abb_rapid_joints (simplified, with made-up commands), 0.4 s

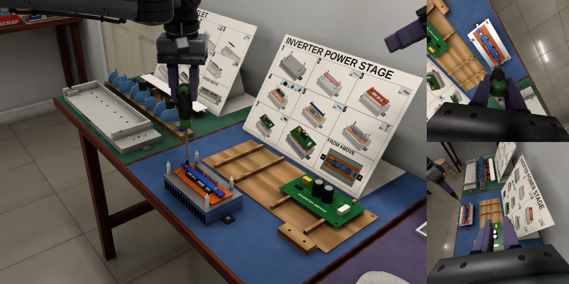R joints 60 59 -93 98 -29 19 -136, 462 -166 381, 12 76 -64, 99 -16 0, 22. L joints -22 15 -32 116 44 -89 28, 249 172 247, 1 1 -100, -61 79 1, 31. Torso joints 767. Base. Camera -281 -431 601, 62 60 -51, 70 -72 -1
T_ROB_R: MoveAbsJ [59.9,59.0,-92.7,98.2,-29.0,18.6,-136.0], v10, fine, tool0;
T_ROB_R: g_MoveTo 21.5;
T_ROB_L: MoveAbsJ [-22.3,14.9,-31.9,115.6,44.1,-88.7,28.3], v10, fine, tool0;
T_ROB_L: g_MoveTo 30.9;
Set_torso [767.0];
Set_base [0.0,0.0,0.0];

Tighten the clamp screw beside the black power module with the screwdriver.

T_ROB_L: MoveAbsJ [-25.6,12.8,-25.9,116.4,27.6,-87.2,3.6], v60, fine, tool0;
T_ROB_L: g_MoveTo 22.4;
Set_base [0.0,0.1,0.0];
